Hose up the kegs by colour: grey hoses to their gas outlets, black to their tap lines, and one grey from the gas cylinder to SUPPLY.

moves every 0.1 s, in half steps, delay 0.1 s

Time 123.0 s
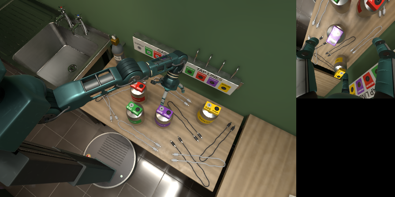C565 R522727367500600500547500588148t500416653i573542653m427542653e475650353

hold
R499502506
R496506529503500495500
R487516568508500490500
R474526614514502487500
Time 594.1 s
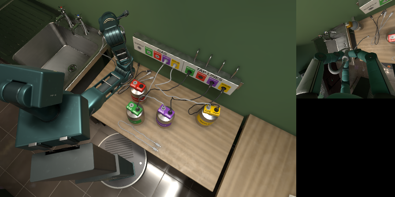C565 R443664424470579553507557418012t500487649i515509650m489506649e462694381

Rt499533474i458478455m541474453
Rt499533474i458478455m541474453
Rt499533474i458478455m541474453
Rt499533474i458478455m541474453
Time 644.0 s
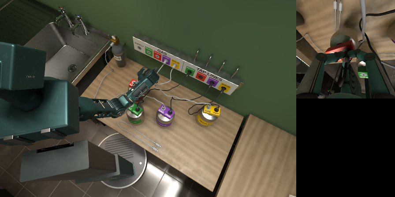C565 R479760399471596504513507401011t500488649i514508650m488507650e448722340

R501462496t500535473i459476457m542476455
R500476498t500531478i462478465m539478463
R498486500t500527482i467481472m535480470
R500494502
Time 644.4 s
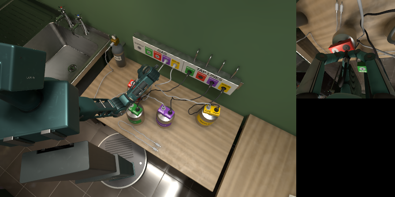C565 R480752399472596504513508401011t500488650i514508650m488507650e449720341

R500498502
hold
hold
hold
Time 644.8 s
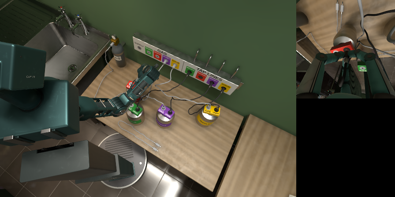C565 R480751399472596504513508401012t500488650i514508650m488507650e450720342

hold
hold
hold
hold
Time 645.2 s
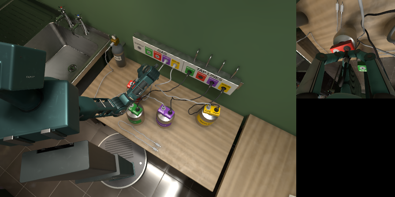C565 R480751399472596504513508401012t500488650i514508650m488507650e450720342

hold
hold
hold
hold
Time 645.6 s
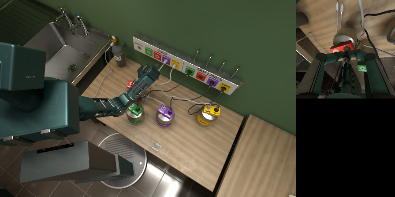C565 R480751399472596504513508401012t500488650i514508650m488507650e450720342

R487502497498500492500
R474504495496500482500
R468506494496500478500
R473504495496500480500
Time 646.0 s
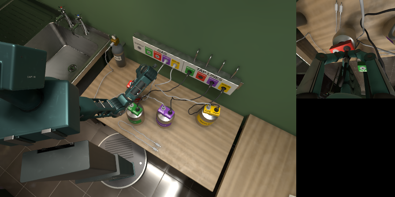C565 R478752399478597503513506401012t500488650i514508650m488507650e446722341

R481502498497500486500
R490502500
R496502501500500498500
hold
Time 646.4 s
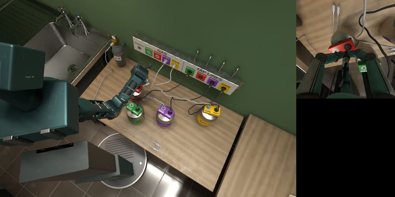C565 R474752398488599501514503401012t500488650i514508650m488507650e441725339

hold
hold
hold
hold
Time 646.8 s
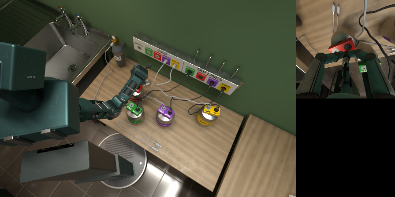C565 R474752398488599501514503401012t500488650i514508650m488507650e440725339

hold
R501516494506502501500
R498530490511502502500
R496530493509502502500
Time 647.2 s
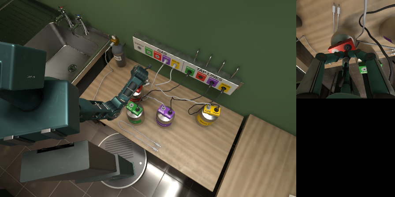C565 R474755397488599504513505401012t500488650i514508650m488507650e440725338

R498518498
R500514500
R500514500
R500512500
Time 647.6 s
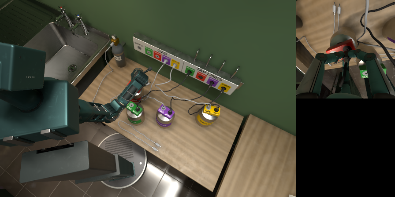C565 R474759397487599507512508401012t500488650i514508650m488507650e437727335

R498510500
R498512500t500529480i465480469m537479466
R498514500t500533476i461478463m540477460
R498514500t500536471i458476456m543475453
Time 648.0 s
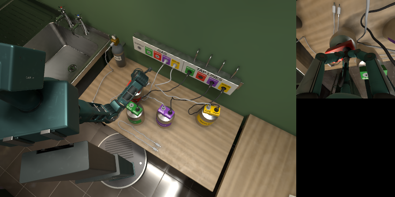C565 R474760397488599507512509401011t500488650i514508650m488507650e437727335

Rt500537469i457475453m544475450
hold
hold
hold
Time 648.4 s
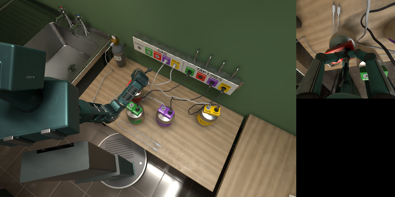C565 R474761397488599507512508401011t500488649i514508650m488507650e437727335

R498514500
R498520502
R498528502
R498534502
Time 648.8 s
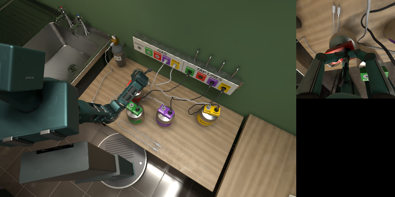C565 R474761397488599508512509401011t500488649i514508649m488507650e437727334

R496538503
R496540503
R496538501
R496540499
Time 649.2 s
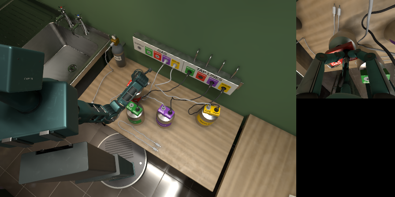C565 R474763398488599509512510401011t500488649i514508649m488507649e437727335

hold
Rt500536470i458475455m543475452
hold
hold
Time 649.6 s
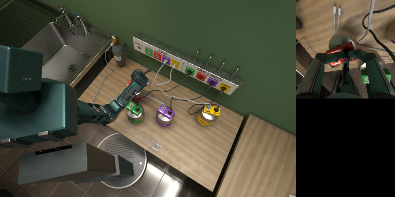C565 R474763399488599509512510401011t500488649i513508649m488507649e437727335

hold
R503528493
R504516491
R504508489
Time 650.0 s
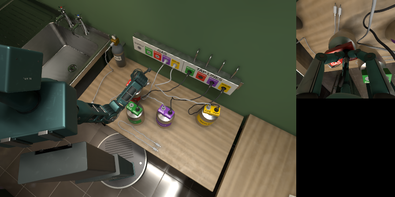C565 R473762399488599508512510401011t500488649i513508649m488507649e437727335

R504502489
R504498489
R504494491
hold
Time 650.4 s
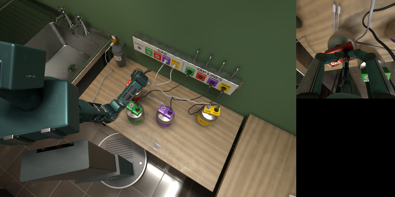C565 R473762398487599507512509401011t500488649i514508650m488507650e437728334

hold
R505496497
hold
hold
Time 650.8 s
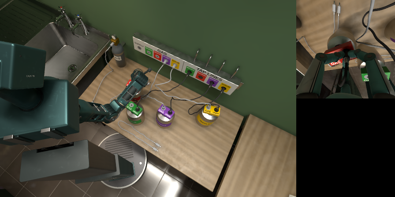C565 R473762398487599507512508401011t500488649i514508650m488507650e437727334

R505500495t500533475i460477460m541477458
R505504495t500516490i475486482m525486481
Rt500493501i500500499m499501499
Rt500485503i510506502m489507502
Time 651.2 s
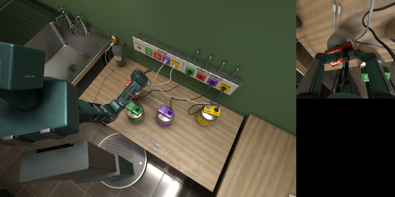C565 R473762398487599507512509401012t500487649i514508650m488507650e436727334

Rt500484504i511507503m487507503
R504498497t500490502
R502486500t500497500i504502501m496502501
R502474500t500501499
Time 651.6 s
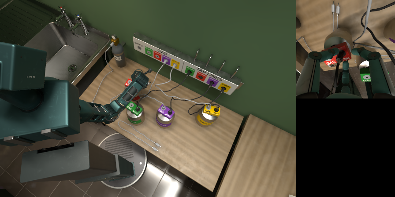C565 R474762397487599507512508401041t500470653i524514653m476514653e437727334

R502468500t500503500i499500500
R502464498t500502500
R504456497
R505444497
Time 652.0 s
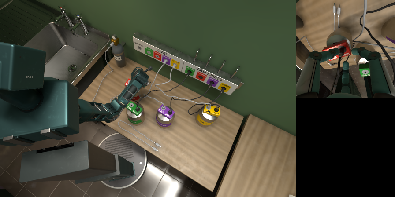C565 R474755397487599507512508401039t500472653i524514653m476514653e438727335

R504432497
R502426498
R500420500
R500418500
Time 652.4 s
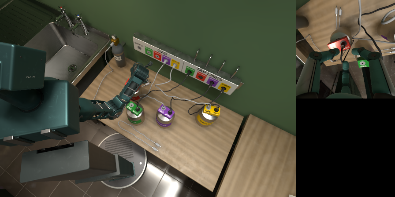C565 R475739396487599507512508401039t500473653i524514653m476514653e444723340

R500430500
R500450500
R500474500
hold
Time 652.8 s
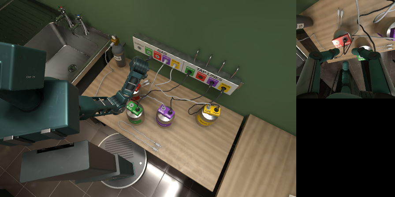C565 R475728396487599507512508401039t500473653i524514653m476514653e449719344

hold
hold
R482512502503486495500t500505500i495497500m505497500
R464524501506470489500
R441540502509452482500t500505500m505497500
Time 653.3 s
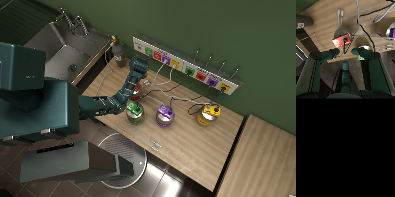C565 R473729396489599507519509402033t500475653i521512653m478513653e446721344

R427550501512438477500t500510496i487493494m513493494
R416562499515430474500t500501499i498499499m502499499
R414566497515426474500t500498501i502501501m498501501
R413572493516424476500
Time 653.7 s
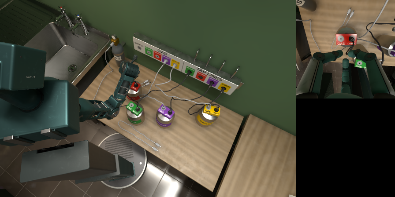C565 R458740397501599514560510421018t500481651i514508650m485508650e433728336

R416576489516424476500
R417582484514424479500
R419582484514424479500
R421582482514422479500
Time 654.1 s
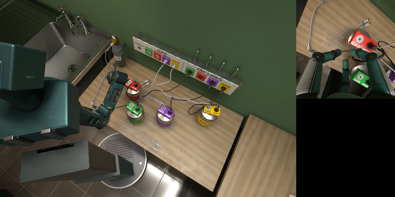C565 R441756394507596526593503464026t500478653i518510652m482510652e420732323

R423582481514422481500
R424582479513422483500
R426580478513422485500
R428578478512420487500
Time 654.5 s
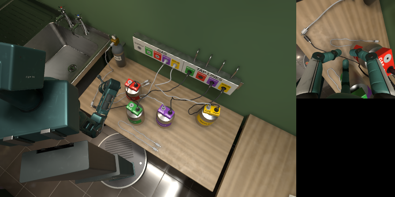C565 R427771391503593537599492511026t500478653i518510652m482510652e414733315

R432574479510420488500
R434572479508420490500
R434568479507418493500
R437564480503420493500
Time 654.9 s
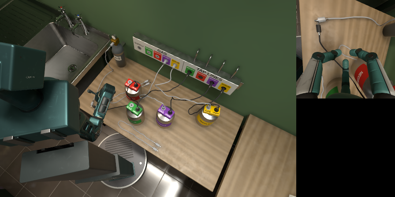C565 R412786386489590542577481561026t500478653i518510652m482510652e413733310

R441560482501422496500
R445554483500428498500
R452548483498434498500
R463536487498448498500
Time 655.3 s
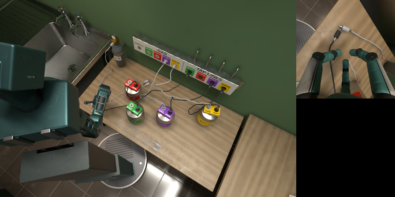C565 R399799382471590532532478592026t500478653i518510652m482510652e414733315

R474526491498462498500
R483516495498476498500
R491508496500486500500
R496502499500494500500
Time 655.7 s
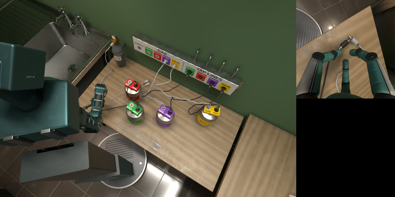C565 R392806379464591520502480598026t500478653i518510652m482510652e414733321

hold
hold
hold
hold
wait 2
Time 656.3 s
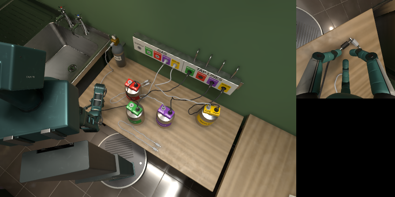C565 R392806379464591519501480598026t500478653i518510652m482510652e414733321

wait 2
R492514500500494500500
R484528499500488500500
R481532498500484500500
R484528499500486498500
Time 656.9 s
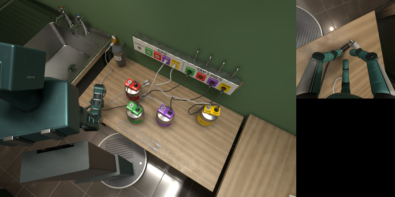C565 R390809379463591517496480598026t500478653i518510652m482510652e413733323

R490528500
R496530499
R500528498
R500522500
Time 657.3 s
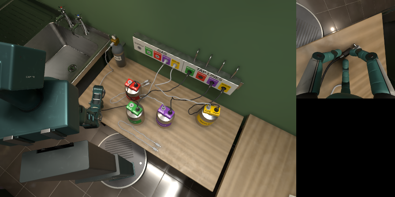C565 R388816379462591516491480597026t500478653i518510652m482510652e413732327

R496518501
R493516504
R489514506i500500502
R487514507i501501503
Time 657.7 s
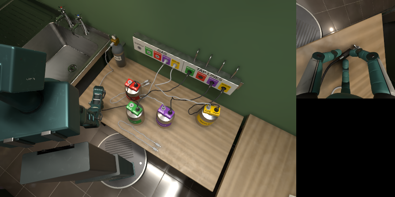C565 R387816379461591516491479597024t500478653i516509649m482510652e413732328

R489514504498500498500i503502505
R495514503500500502500t500503500i505503505m502499500
R496514503504500507500t500505500i503502504m504498500
R496514501505500515500t500505500i502501501
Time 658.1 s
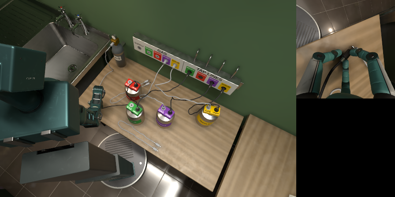C565 R386817380459590517491478597025t500481652i520512653m483510652e412732328

R500508500509502523500t500504500m504498500
R502508498512502528500t500498500m501499500
R502508498514500530500t500502499i493496497m504498498
R502508498512500530500t500505497i487493494m509495495
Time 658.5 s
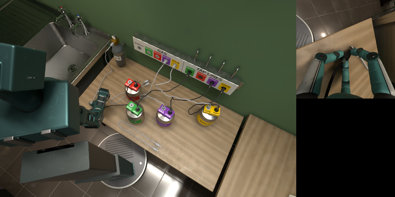C565 R386817380445580523496470595020t500485651i520512653m486508652e414732327

R502506500508500519500t500508496i485491492m512493493
Ri488493495
R498502500t500507497
hold
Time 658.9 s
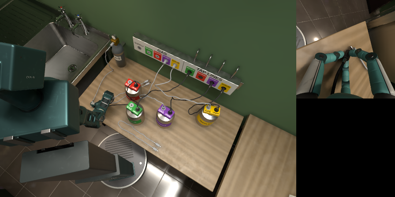C565 R386817380436572526499465594015t500486650i517510651m487507651e416732327

hold
R498496500t500511495i484491491m516491490
R498490500t500524486i468482476m531482475
R498482500t500533476i460477462m540477461
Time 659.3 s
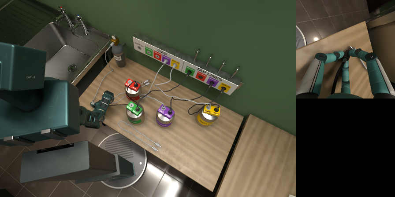C565 R386816380436572526499465594013t500487650i516509651m488507650e415732326

R500474500t500528481i465480470m535480469
R500470500t500527482m534481471
R500472498500500502500t500526482
R500482500
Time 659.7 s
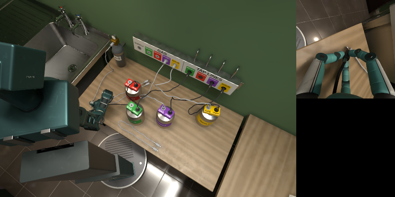C565 R386811380436572526499465594012t500488650i515509651m488507650e415732324

hold
hold
hold
R502478508509500502500
R505454515518500507500
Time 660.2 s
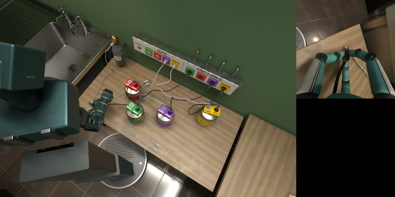C565 R386810380436572526500465594012t500488650i515509651m488507650e415733323

R506426519526502509500
R506408521535500509500
R508396519538500508500t500528480i463479467m535479467
R510392516539498510500t500532476i460477461m539477461
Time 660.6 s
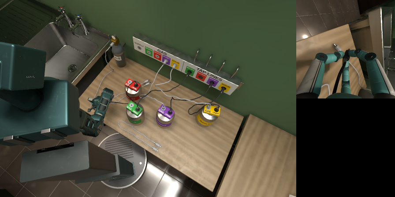C565 R387796384432563538502450586012t500488650i515509651m488507650e414733315

R511392516538496508500t500535472i457475455m541476455
R512392518542496506500t500536470i456474451m543475451
R514392520544496505500
R517390521546494505500m542475452
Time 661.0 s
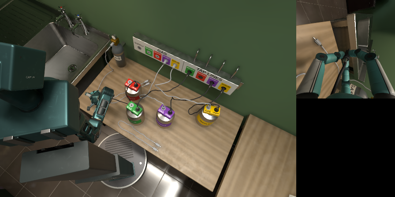C565 R389774388429547552504428569012t500488650i515509651m489507650e412733307

R521388520547492501500
R524386519551492498500
R530386516554490495500
R534388515554490493500
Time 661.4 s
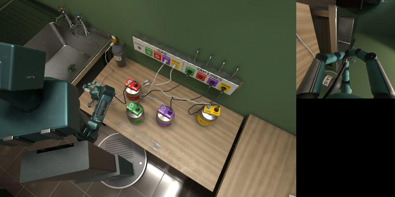C565 R393750392425527561501409542012t500488650i515509651m489507650e410733305

R539390512553494491500
R546392507553498491500
R556396503549502490500
R565402499543506491500
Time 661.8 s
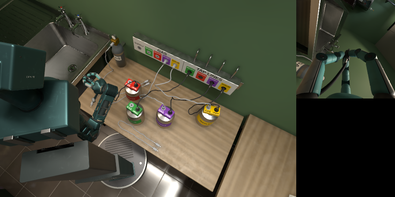C565 R401726394423508564494400506012t500488650i515509651m489507650e411733309

R576410494538512494500
R584418491535518499500
R591426487529522502500
R594432483524524505500t500536470m543475451
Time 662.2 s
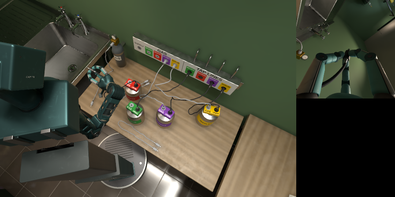C565 R416707394429493570488403479012t500488650i515509651m489507650e415733315

R599440476518528507500
R602448471513530505500
R601456467511532502500
R601462463508534500500
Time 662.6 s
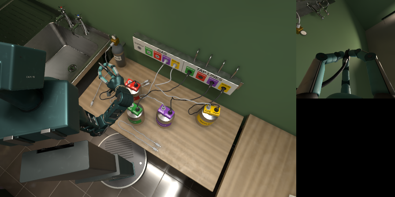C565 R437694389443481580486406468012t500488650i515509651m489507650e422733318

R600470459504536501500
R599476457502538502500
R597482456500540500500
R594486452498540500500
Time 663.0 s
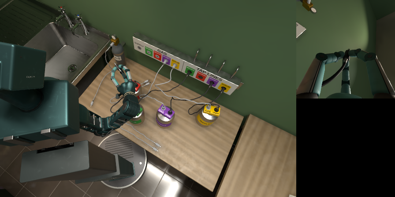C565 R461687380469478592478407470012t500488650i515509651m489507650e431731316

R594490450494540501500
R593494448495540503500
R591496448495540503500
R586498450493538504500t500533475i459476459m540477459
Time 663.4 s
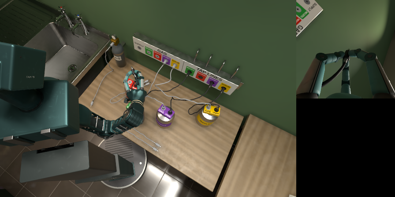C565 R481685370496481598472406481012t500488650i515509651m489507650e437730312

R581500455493536506500t500528480i463479467m536479467
R573504458493532506500t500526482i465480470m534480470
R572506463493530506500
R570508465491530506500
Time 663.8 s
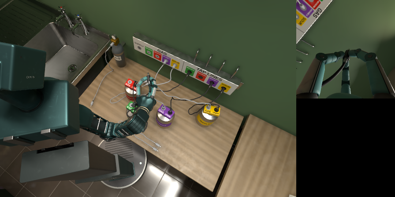C565 R497686362518486597471405491012t500488650i515509651m489507650e441729310

R571510467491530508500
R571512469489528508500t500529480i463479467m536479467
R569510469489528508500t500527482i465480470m534480470
R565510470491526506500t500528480i463479467m536479467
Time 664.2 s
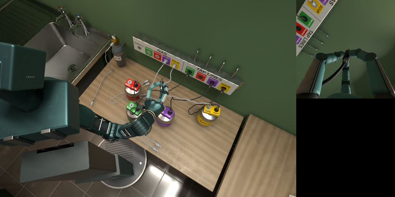C565 R512688355538493592476403503012t500488650i515509651m489507650e446727309

R554508473493524506500t500527482i465480470m534480470
R542506477493518504500
R527502484495512503500
R515502493496508503500
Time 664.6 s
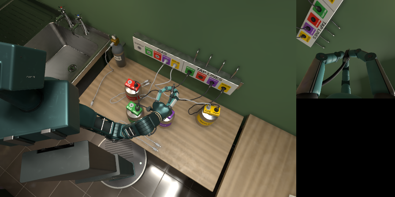C565 R524690349552500585481403512012t500488650i515509651m489507650e450725308

R505500497
hold
hold
R500500500
